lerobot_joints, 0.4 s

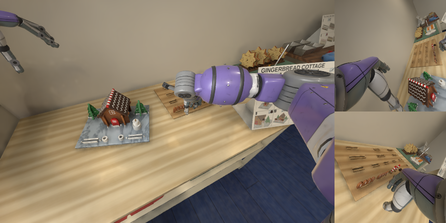R joints 97 58 -84 112 43 -101 116, 497 -314 100, 0 0 -100, 45 -89 0, 39, tips 15 20 124, 24 73 125, 6 73 125, -10 40 66. L joints 107 32 -39 70 82 -80 -21, 650 151 375, 17 -20 -97, -63 74 -26, 96, tips 15 12 123, 21 -106 124, 4 -106 125, -13 -107 122. Torso joints 428. Base. Camera 161 -35 511, 64 -30 -71, -43 -91 0
{"right_j1.pos": 96.9, "right_j2.pos": 58.1, "right_j3.pos": -84.0, "right_j4.pos": 112.0, "right_j5.pos": 43.4, "right_j6.pos": -101.2, "right_j7.pos": 115.6, "right_grip.pos": 40, "right_thumb_x.pos": 14.5, "right_thumb_y.pos": 19.8, "right_thumb_z.pos": 124.3, "right_index_x.pos": 23.7, "right_index_y.pos": 73.5, "right_index_z.pos": 125.5, "right_middle_x.pos": 6.0, "right_middle_y.pos": 73.3, "right_middle_z.pos": 125.4, "right_ring_x.pos": -9.9, "right_ring_y.pos": 40.4, "right_ring_z.pos": 66.2, "left_j1.pos": 106.6, "left_j2.pos": 32.5, "left_j3.pos": -38.5, "left_j4.pos": 69.8, "left_j5.pos": 82.0, "left_j6.pos": -80.2, "left_j7.pos": -20.6, "left_grip.pos": 100, "left_thumb_x.pos": 15.1, "left_thumb_y.pos": 12.0, "left_thumb_z.pos": 123.1, "left_index_x.pos": 21.1, "left_index_y.pos": -105.7, "left_index_z.pos": 124.2, "left_middle_x.pos": 4.0, "left_middle_y.pos": -106.2, "left_middle_z.pos": 125.3, "left_ring_x.pos": -12.5, "left_ring_y.pos": -106.8, "left_ring_z.pos": 121.6, "t1.pos": 427.5, "forward.pos": 0.0, "left.pos": 0.0, "turn_left.pos": 0.0}

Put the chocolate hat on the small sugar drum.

{"right_j1.pos": 96.8, "right_j2.pos": 59.2, "right_j3.pos": -83.8, "right_j4.pos": 111.2, "right_j5.pos": 43.2, "right_j6.pos": -99.8, "right_j7.pos": 114.2, "right_grip.pos": 40, "right_thumb_x.pos": 14.7, "right_thumb_y.pos": 20.3, "right_thumb_z.pos": 124.2, "right_index_x.pos": 23.7, "right_index_y.pos": 73.2, "right_index_z.pos": 125.5, "right_middle_x.pos": 5.9, "right_middle_y.pos": 73.4, "right_middle_z.pos": 125.4, "right_ring_x.pos": -9.9, "right_ring_y.pos": 40.4, "right_ring_z.pos": 66.3, "left_j1.pos": 106.6, "left_j2.pos": 32.5, "left_j3.pos": -38.5, "left_j4.pos": 69.9, "left_j5.pos": 81.9, "left_j6.pos": -80.2, "left_j7.pos": -20.6, "left_grip.pos": 100, "left_thumb_x.pos": 15.1, "left_thumb_y.pos": 12.0, "left_thumb_z.pos": 123.1, "left_index_x.pos": 21.1, "left_index_y.pos": -105.7, "left_index_z.pos": 124.2, "left_middle_x.pos": 4.0, "left_middle_y.pos": -106.2, "left_middle_z.pos": 125.3, "left_ring_x.pos": -12.5, "left_ring_y.pos": -106.8, "left_ring_z.pos": 121.6, "t1.pos": 427.5, "forward.pos": 0.0, "left.pos": 0.0, "turn_left.pos": 0.0}
